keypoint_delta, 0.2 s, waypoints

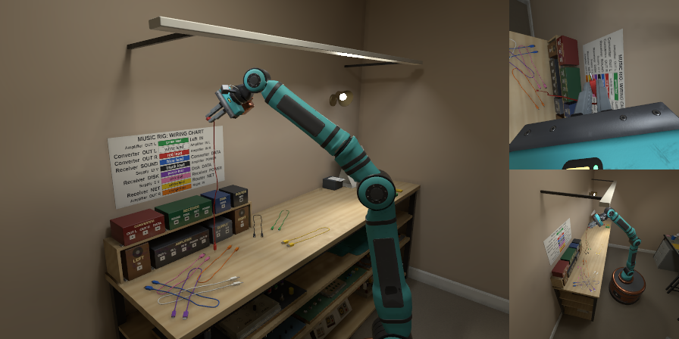R -165 92 1208, -79 58 23, -51 -81 29, 10. Camera 733, 0 24 97, 100 1 0

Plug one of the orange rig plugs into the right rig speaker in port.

R499490501496493502505508497
